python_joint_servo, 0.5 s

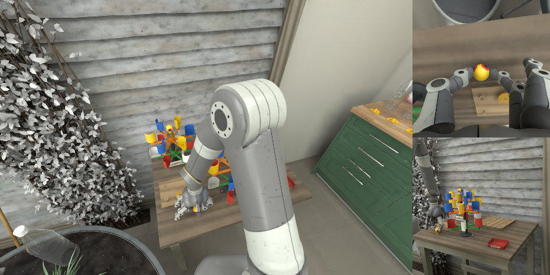R joints -19 28 10 133 -20 23 -60, 398 184 42, 0 0 -100, -10 99 0, 30, tips 0 -28 176, 30 97 176, 0 25 178, -30 97 176. Torso joints 786. Base. Camera 23 154 841, 74 -3 -68, -4 -100 0
arm.servo_j([-0.330, 0.492, 0.182, 2.314, -0.349, 0.407, -1.055])
arm.gripper.move(0.030)
arm.move_thumb(0.000, -0.028, 0.176)
arm.move_index(0.030, 0.097, 0.176)
arm.move_middle(0.000, 0.025, 0.178)
arm.move_ring(-0.030, 0.097, 0.176)
torso.move(0.786)
base.move(0.000, 0.000, 0.000)

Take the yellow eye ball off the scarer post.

arm.servo_j([-0.331, 0.496, 0.182, 2.313, -0.353, 0.403, -1.058])
arm.gripper.move(0.033)
arm.move_thumb(0.000, -0.030, 0.176)
arm.move_middle(0.000, 0.027, 0.178)
